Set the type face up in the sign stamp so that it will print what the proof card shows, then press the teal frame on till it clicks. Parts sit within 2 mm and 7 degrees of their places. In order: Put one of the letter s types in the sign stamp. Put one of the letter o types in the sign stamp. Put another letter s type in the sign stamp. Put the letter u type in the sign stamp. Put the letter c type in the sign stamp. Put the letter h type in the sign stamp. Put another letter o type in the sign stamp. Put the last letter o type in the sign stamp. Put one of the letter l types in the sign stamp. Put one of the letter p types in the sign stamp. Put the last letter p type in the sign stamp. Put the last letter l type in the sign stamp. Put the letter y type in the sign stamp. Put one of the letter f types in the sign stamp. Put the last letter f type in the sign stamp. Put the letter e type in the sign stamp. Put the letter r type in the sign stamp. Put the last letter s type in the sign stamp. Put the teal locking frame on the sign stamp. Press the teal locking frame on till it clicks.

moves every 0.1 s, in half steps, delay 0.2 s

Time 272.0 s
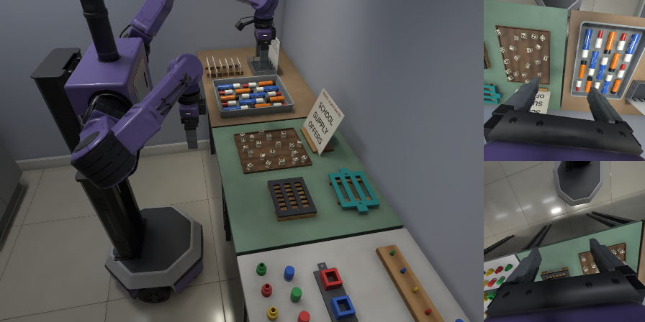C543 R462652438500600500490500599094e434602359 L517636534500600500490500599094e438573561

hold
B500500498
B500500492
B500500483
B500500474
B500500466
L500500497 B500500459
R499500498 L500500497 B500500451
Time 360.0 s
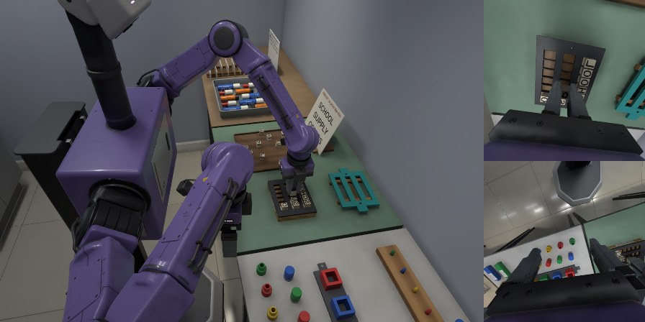C543 R493652351500600500496500600094e461602273 L541694420500600500599500516017e490586460

L500524500
L500520500
L501518502
L501514502
L501508502
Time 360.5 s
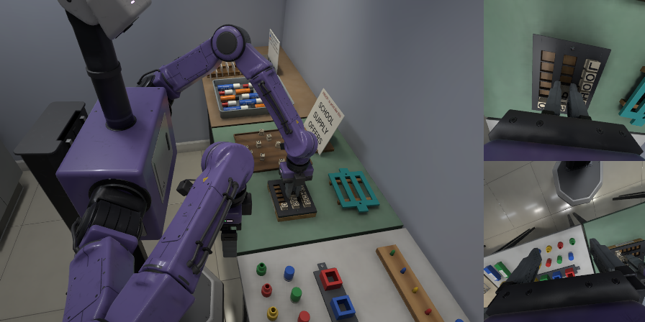C543 R493652351500600500496500600094e461602273 L541698420500600500599500517017e492588459

L501504502
hold
hold
L501502502501500502510
hold
hold
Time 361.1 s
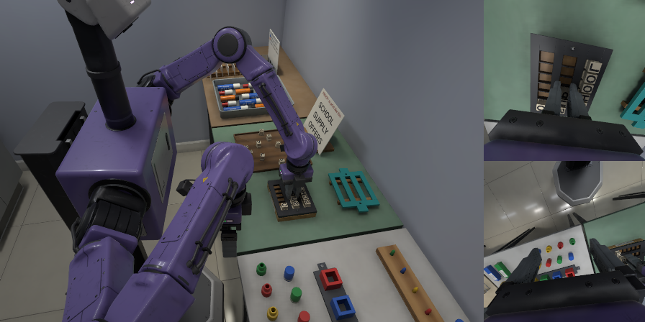C543 R493652350500600500496500600094e461602273 L542700420500600500599500516017e492589459

L500500500
L499488498
L499472498
L495464506e487480519
L488468521
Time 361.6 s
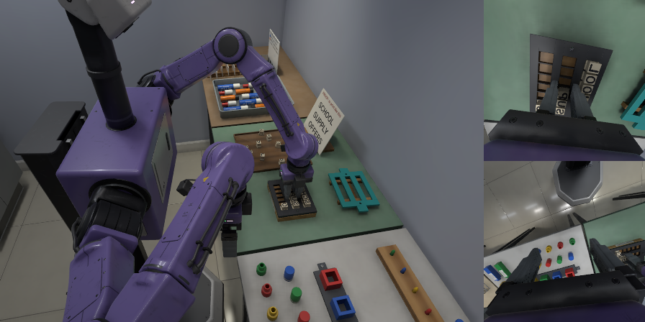C543 R493652351500600500496500600094e461602273 L542700420500600500599500517027e492589459

L475478545
L458490572500498500500
L443494597
L432498615
L424498625
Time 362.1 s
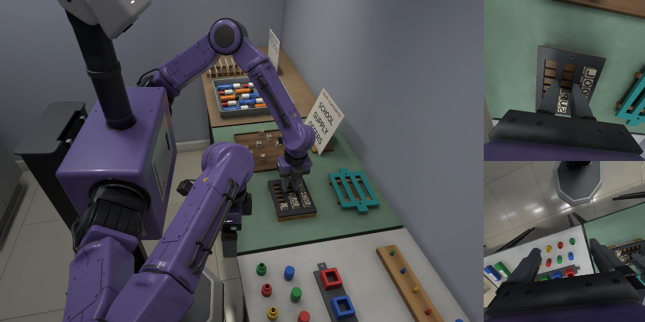C543 R493652350500600500496500600094e461602273 L539694425500600500599500517027e489584464

L422500632
L420500633500498500500
L420500633
L420500633
L419500631e417486586
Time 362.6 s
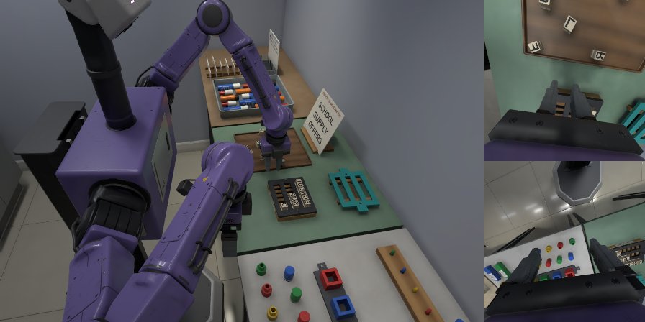C543 R493652351500600500496500600094e461602273 L524694452501600500598499518027e475575483

L419500628
L423502623
L434502608501498502500
L450504585
L466510556
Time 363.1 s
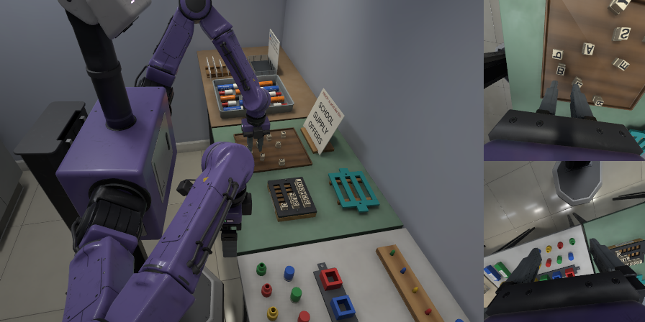C543 R493652351500600500496500600094e461602273 L510694474501600499598499518027e462573496

L480520531
L492526516
L497524507
L501516504
hold
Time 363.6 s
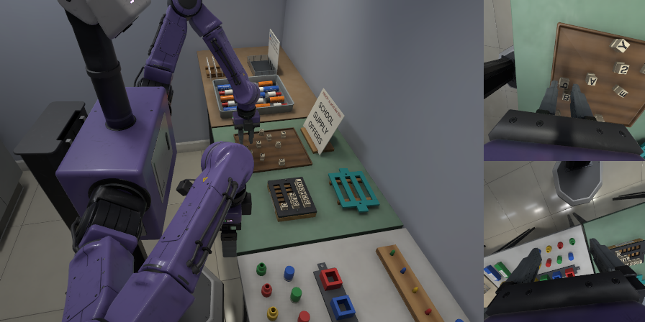C543 R493652351500600500496500600094e461602273 L503697485500600500598500519027e456574501

L500504500
hold
hold
hold
L499514498
L499526498
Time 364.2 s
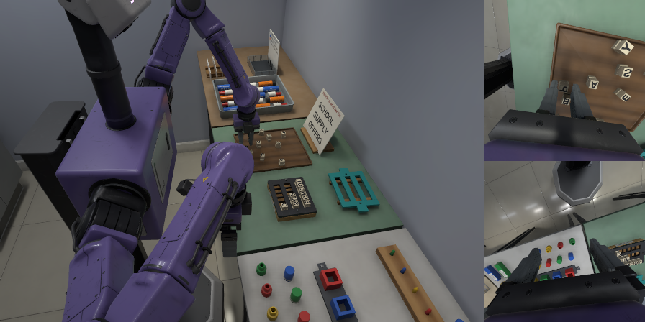C543 R493652351500600500496500600094e461602273 L503699485500600500598500519027e458575501

L499532498
L500530497
L502520499
L500512500500500500486
L500504500
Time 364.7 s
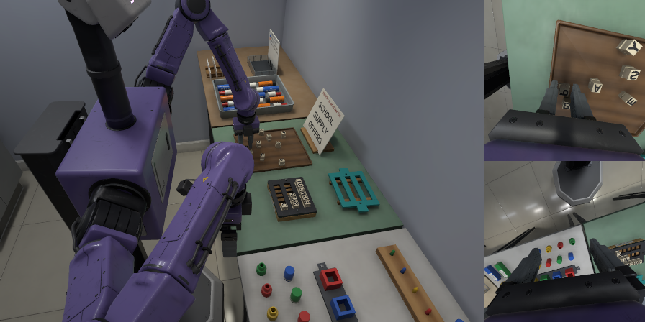C543 R493652351500600500496500600094e461602273 L503703485500600500598500519027e461576500

hold
hold
L500496500500500500494
L500472500
L502444499
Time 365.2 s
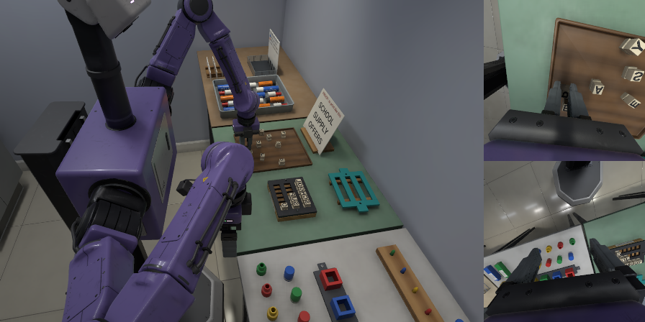C543 R493652351500600500496500600094e461602273 L503704485500600500598500519017e463577500

L508428487e443476506
L518428467
L538442436
L557460408
L573478382500502500500
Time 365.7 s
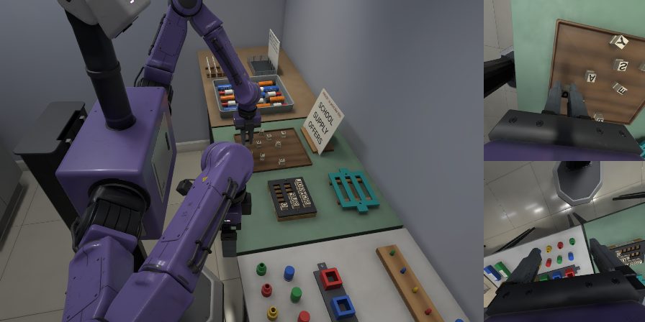C543 R493652351500600500496500600094e461602273 L504694483500600500598500519017e456574501

L583490365
L588496354
L590500350497502500500
L590500350
L590502350497502500500
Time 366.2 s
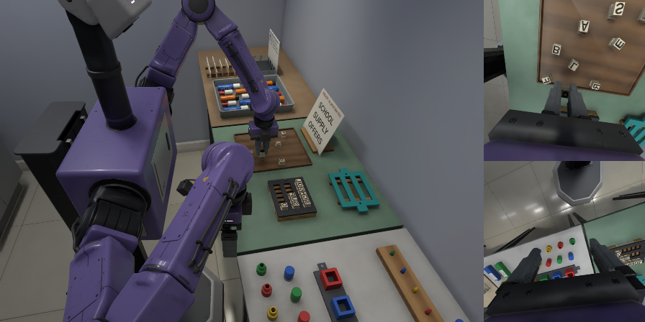C543 R493652351500600500496500600094e461602273 L519690460500600501598500518017e468572488

L586502355497502500500
L580502364
L564500390
L548502419
L530508452
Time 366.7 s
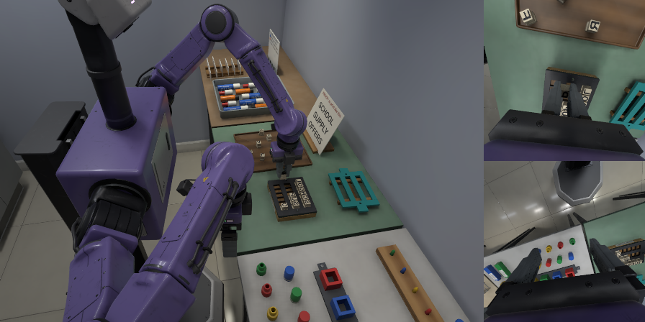C543 R493652351500600500496500600094e461602273 L536690433499600501599501517017e483579471

L515514477
L507516493e512514499
L502514499
L500510500
L500506500
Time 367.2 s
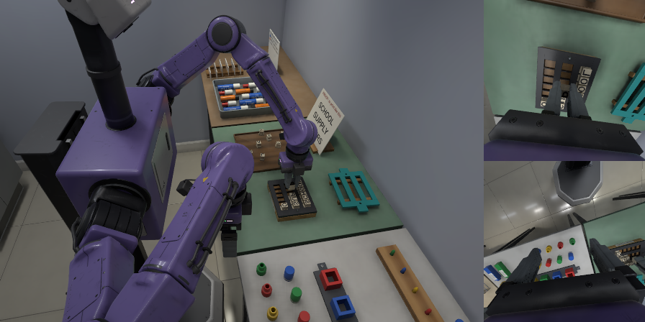C543 R493652351500600500496500600094e461602273 L540692425500600500599500517017e488583464

L500504500
hold
hold
hold
L500510500
L500520500
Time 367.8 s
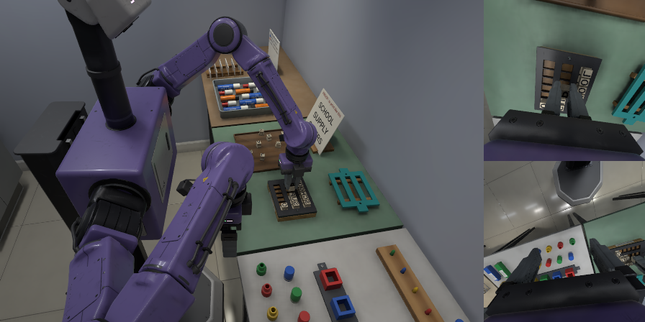C543 R493652351500600500496500600094e461602273 L541693425500600500599500517017e489584464

L500526500
L500528500
L500524500
L500522500
L500516500
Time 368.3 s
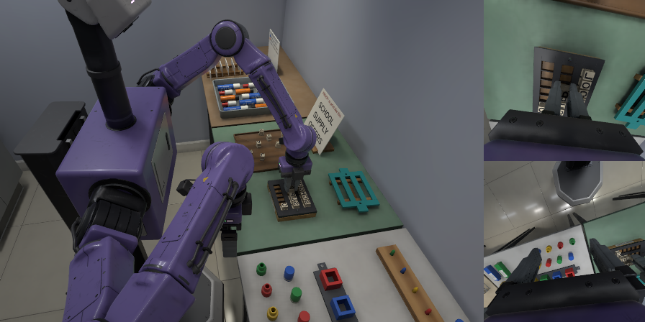C543 R493652351500600500496500600094e461602273 L541697425500600500599500517017e490586463

L501516502
hold
hold
hold
L501502502500500500510
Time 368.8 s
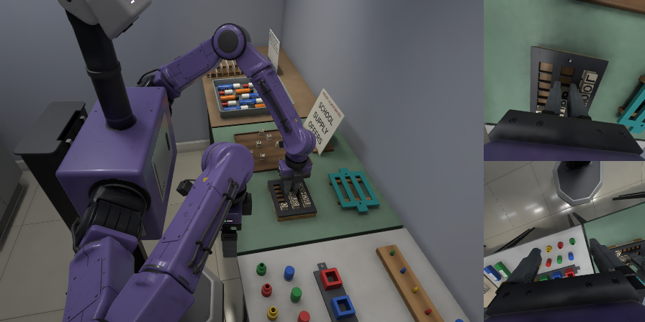C543 R493652351500600500496500600094e461602273 L541700425500600500599500517017e492588462

hold
hold
hold
L499496498
L499480498
L498466501
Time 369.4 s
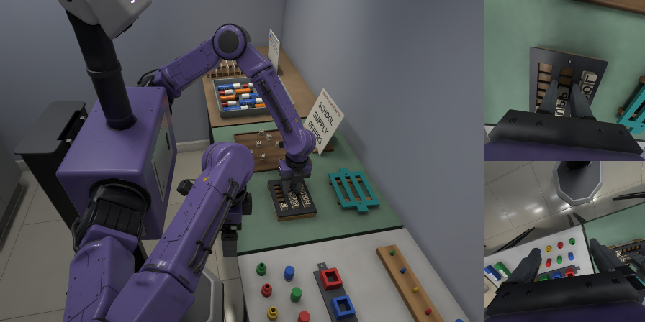C543 R493652351500600500496500600094e461602273 L541700425500600500599500517027e492588463

L495464513500490500500
L486474532500478500500
L474484560500456500500
L463492590500434500500
L453496614500416500500
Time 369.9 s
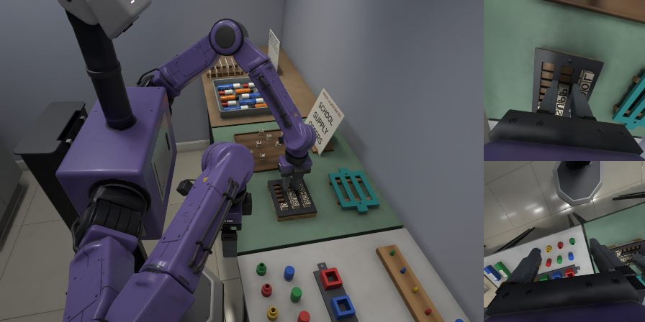C543 R493652351500600500496500600094e461602273 L540695426500600500598500521027e489585464

L445498630500404500500
L441498638500400500500
L439498639500398500500
L441500635501400502500
L446500624501408502500
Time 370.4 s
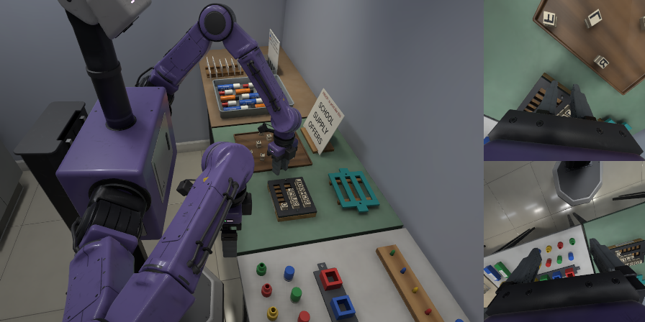C543 R493652351500600500496500600094e461602273 L532694447500600500574500567027e481576470

L456502600501424502500
L467504575500444500500
L481516546500466500500
L489524523
L497526510
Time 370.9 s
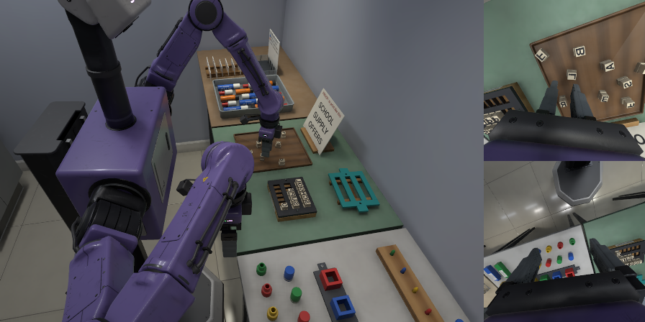C543 R493652351500600500496500600094e461602273 L522695470500600500523500597027e473571475

L500520503
L501512502
L500506500
hold
hold
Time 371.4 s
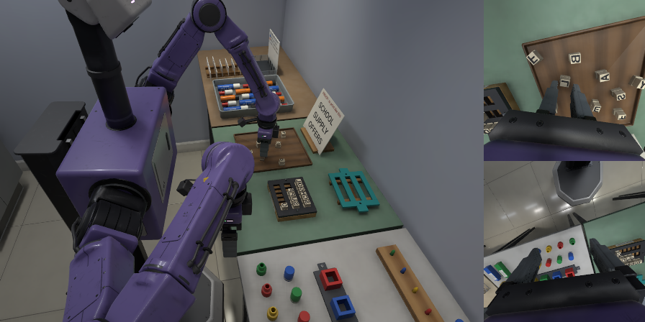C543 R493652351500600500496500600094e461602273 L521698472500600500518500598027e475573475

L500514500
L500526500
L498534501
L498532501
hold
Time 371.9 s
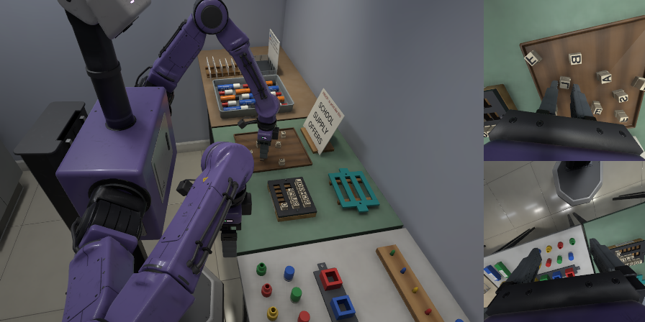C543 R493652351500600500496500600094e461602273 L521701472500600500518500598027e477574475

L500512500500500500486
hold
hold
hold
L500496500
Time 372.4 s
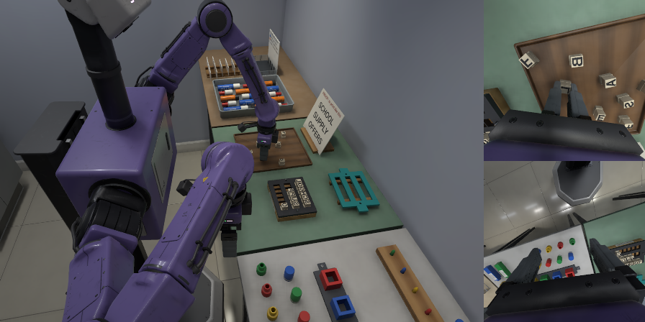C543 R493652351500600500496500600094e461602273 L521704472500600500518500598017e479576475

L500472500500500500494
L500444497500496500500
L503426490500486500500
L508426477500470500500
L518442456500444500500
L530460435500416500500e497486426
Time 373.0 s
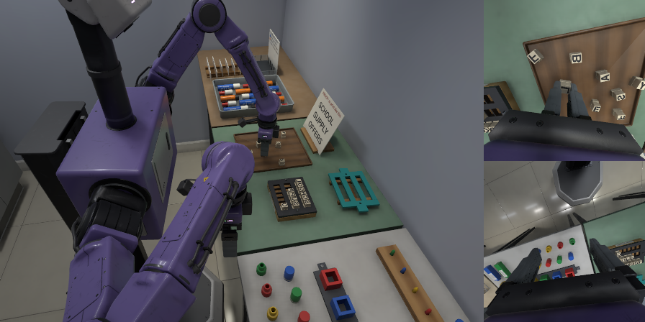C543 R493652351500600500496500600094e461602273 L521695471500600500512500599017e474571474

L539478416498394501500
L542490404498378501500
L545496397498372501500
L544500396500368500500
L545500394500368500500e515526411
